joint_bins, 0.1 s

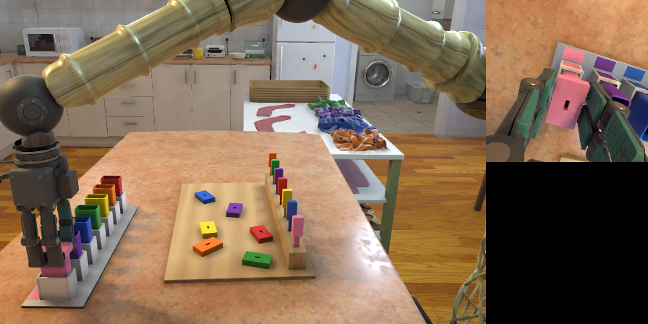R joints 118 22 4 52 -15 -65 29, 953 -518 92, 0 0 -100, -66 -75 0, 38. Torso joints 648. Base. Camera 1112 126 454, -62 -71 -34, -75 66 1

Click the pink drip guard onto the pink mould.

131 128 127 129 128 126 128 101 128 128 128 128
